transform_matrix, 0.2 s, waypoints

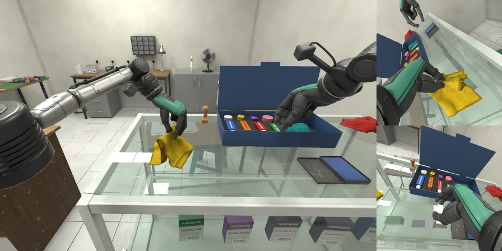R 551 -260 155, 9 34 -94, 96 -27 0, 27, tips 15 26 124, 24 68 125, 6 68 125, -10 40 66, -22 39 60. L 608 45 85, 1 0 -100, 9 100 0, 0, tips 14 -38 126, 25 -51 126, 7 -52 127, -10 -42 56, -22 -42 51. Base. Head 0 23. Camera 129 0 367, 89 0 -46, 0 -100 0
right matrix: 0.252 0.964 0.091 0.551 0.903 -0.267 0.335 -0.260 0.347 -0.002 -0.938 0.155; gripper: 0.027; thumb: 0.015 0.026 0.124; index: 0.024 0.068 0.125; middle: 0.006 0.068 0.125; ring: -0.010 0.040 0.066; little: -0.022 0.039 0.060
left matrix: -0.996 0.089 0.005 0.608 0.089 0.996 -0.002 0.045 -0.005 -0.002 -1.000 0.085; gripper: 0.000; thumb: 0.014 -0.038 0.126; index: 0.025 -0.051 0.126; middle: 0.007 -0.052 0.127; ring: -0.010 -0.042 0.056; little: -0.022 -0.042 0.051
base: 0.000 0.000 0.000
head: -0.002 0.402

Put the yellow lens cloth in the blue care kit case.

right matrix: 0.252 0.964 0.091 0.551 0.903 -0.268 0.335 -0.260 0.347 -0.002 -0.938 0.155; thumb: 0.015 0.025 0.124; little: -0.021 0.039 0.059
left matrix: -0.997 0.081 0.005 0.608 0.081 0.997 -0.002 0.045 -0.005 -0.001 -1.000 0.107; thumb: 0.017 -0.058 0.119; index: 0.022 -0.041 0.123; middle: 0.006 -0.043 0.122; little: -0.021 -0.042 0.051
